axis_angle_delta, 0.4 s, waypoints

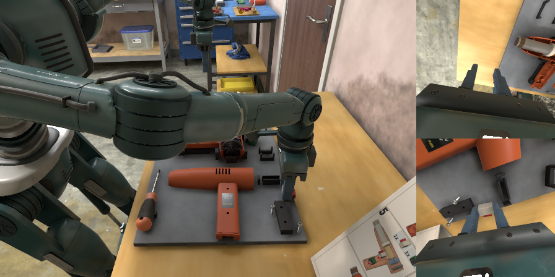R 582 -132 40, 0 -1 -100, 14 99 -1, 32. L 405 333 163, 0 0 -100, -1 -100 0, 36. Base. Camera 419 -579 497, -2 82 -57, 100 -1 -4

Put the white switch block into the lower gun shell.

right position: 0.0 0.0 0.5; gripper: 2.2
left position: 0.0 0.0 0.0
base: 0.0 0.0 0.0
